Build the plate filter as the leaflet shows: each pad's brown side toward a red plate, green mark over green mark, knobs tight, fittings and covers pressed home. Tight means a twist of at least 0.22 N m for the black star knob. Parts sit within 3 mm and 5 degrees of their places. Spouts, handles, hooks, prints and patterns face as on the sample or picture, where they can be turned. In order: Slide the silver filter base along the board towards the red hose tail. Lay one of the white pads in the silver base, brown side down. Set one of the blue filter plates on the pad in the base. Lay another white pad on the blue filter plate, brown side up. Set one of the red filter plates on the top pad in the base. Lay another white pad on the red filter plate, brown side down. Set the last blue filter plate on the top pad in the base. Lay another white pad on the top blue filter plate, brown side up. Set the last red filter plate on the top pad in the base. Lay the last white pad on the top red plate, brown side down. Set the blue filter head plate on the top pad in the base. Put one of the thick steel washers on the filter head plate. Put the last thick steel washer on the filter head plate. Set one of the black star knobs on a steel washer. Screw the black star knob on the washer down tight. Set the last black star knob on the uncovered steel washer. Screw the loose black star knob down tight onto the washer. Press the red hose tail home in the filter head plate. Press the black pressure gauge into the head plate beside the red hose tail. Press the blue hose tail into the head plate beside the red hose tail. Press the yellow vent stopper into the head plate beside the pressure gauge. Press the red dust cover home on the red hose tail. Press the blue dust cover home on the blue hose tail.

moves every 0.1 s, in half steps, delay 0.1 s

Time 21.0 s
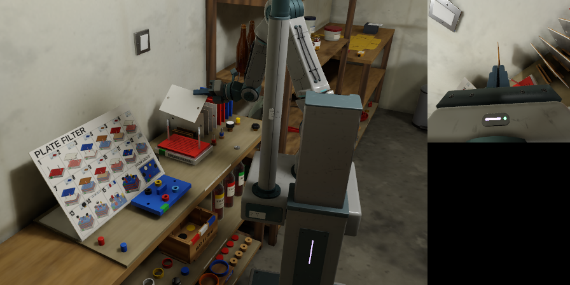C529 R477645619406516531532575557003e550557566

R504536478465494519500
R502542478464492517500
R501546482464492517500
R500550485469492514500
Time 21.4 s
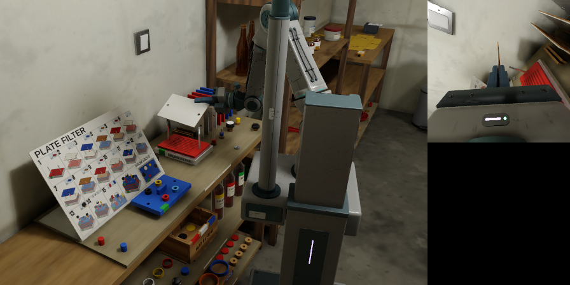C529 R477653615403511523520590538003e547564576

R499550489471492513500e477548552
R498540493479494509500
R499528498486496504500
R500514500495500503500
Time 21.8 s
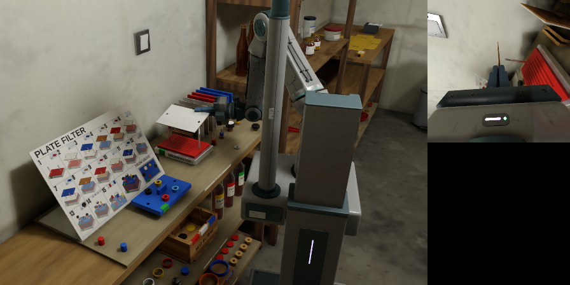C529 R477661614402508517512596524003e543572584

hold
hold
R501498498
hold
hold
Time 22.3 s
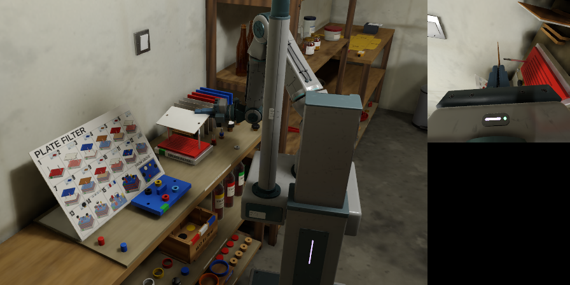C529 R477662614402508518512596524003e543572585

hold
R499508502
R499516504
R499522504500502500500
R499524502
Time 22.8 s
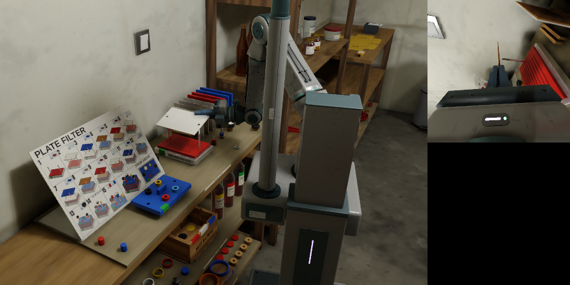C529 R477665614402508518512596524003e542575586

R501532498
R500540500
R502554501e477546529
R500564500e476558535
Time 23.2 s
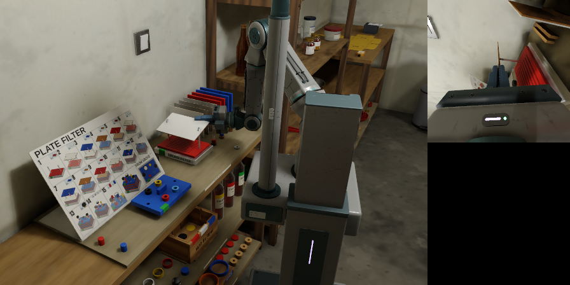C529 R477672614402508518512596524003e539581591

R501566498e476560533
R500558500e482554528
R502542499
R501528498
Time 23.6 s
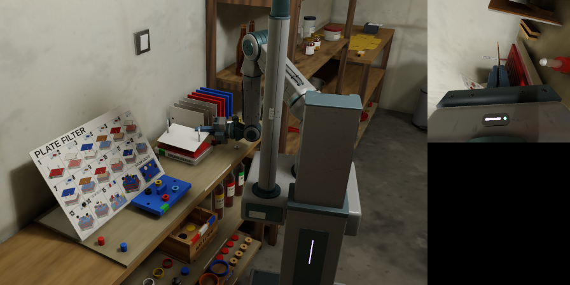C529 R477684614402508518512596524003e535592597

R500514500
R500504500500500500526
hold
hold
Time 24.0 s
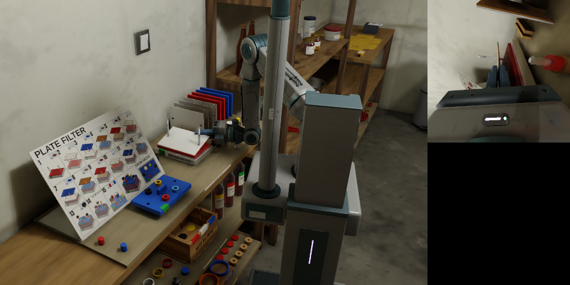C529 R477686614402508518512596524029e535594598

hold
R500500500
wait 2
R513498506
R526494512
R539490517
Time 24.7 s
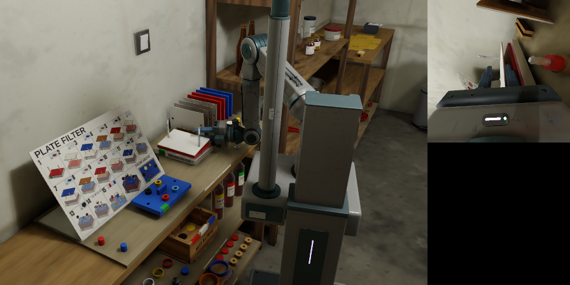C529 R478686615402508519512596524029e536594598

R541484518
R532474518503500497500
R524462517510500493500e512456479
R517446528518498488500e513438462
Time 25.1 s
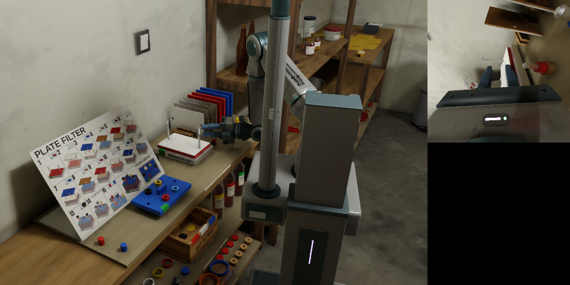C529 R485682618402509519514596525029e541588597

R518434545525498484500e519428454
R518434569530498482500
R515440585533500478500
R511454599534500476500
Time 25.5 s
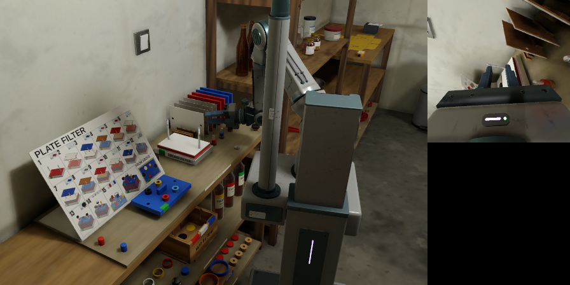C529 R489670629403516520523588542029e545576589

R510460603534498476493e507480483
R511470607534498476500e500494494
R509474609534498476500e496504501
R507480606534498476500
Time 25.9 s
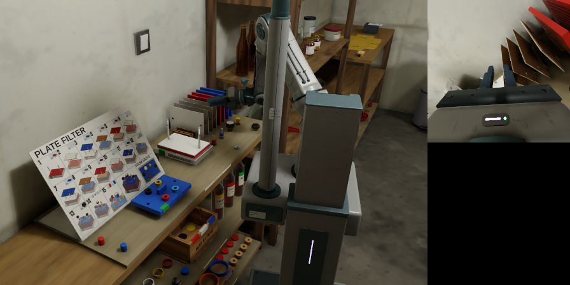C529 R490663647406525523534573559022e546573587

R506484604534498476500
R504492603534498476500
R506496602532498476500
R505500599532498476500e481534522
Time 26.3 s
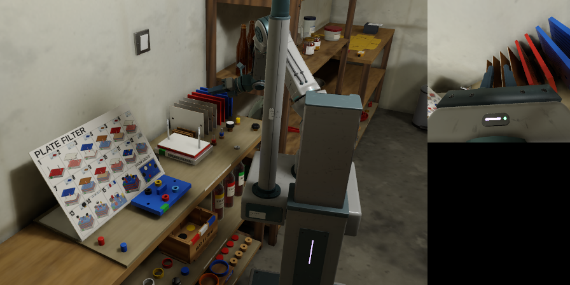C529 R491659670411535529544548576022e545578591

R504504595532500474500
R500512587532498474500
R499518583530498473500
R501528571528498475500
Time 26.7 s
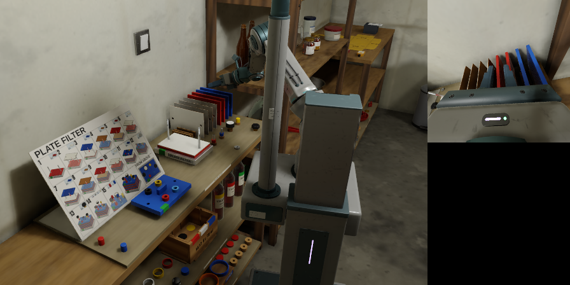C529 R492660689417543537549522584022e541586596

R497532553524496476500
R499530533518498482500
R498520520512500489500
R500510508505500495500
